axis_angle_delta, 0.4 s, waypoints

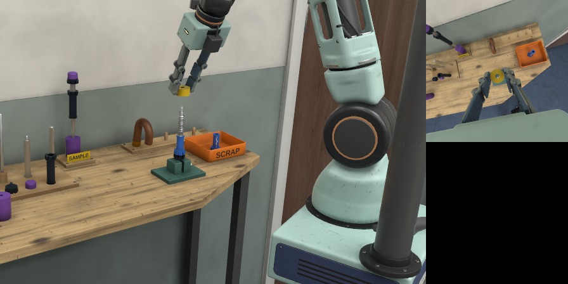R 529 -235 230, 40 -16 -90, -36 -93 0, 35. Camera -251 1000 624, 46 -82 -34, -86 -51 7

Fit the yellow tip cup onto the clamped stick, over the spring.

position: -0.4 0.4 -0.8; rotation: 0.46 0.87 0.15 0.3; gripper: 2.5
